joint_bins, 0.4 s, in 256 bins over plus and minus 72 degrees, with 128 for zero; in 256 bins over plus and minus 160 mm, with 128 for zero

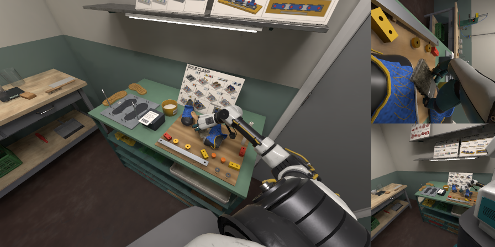R joints 4 50 99 80 -57 -90, 495 -399 84, 59 -13 -80, 21 98 0, 43, tips 15 17 124, 25 76 125, 6 74 124, -10 43 56, -22 42 51. Torso joints 415. Base. Head -30 45. Camera 64 -47 670, 61 -35 -71, -50 -87 0

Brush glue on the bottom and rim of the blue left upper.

140 129 110 136 120 115 74 128 128 128 128 128 128 128 128 128 128 128 128 128 128 128 128 128 128 128 128 128
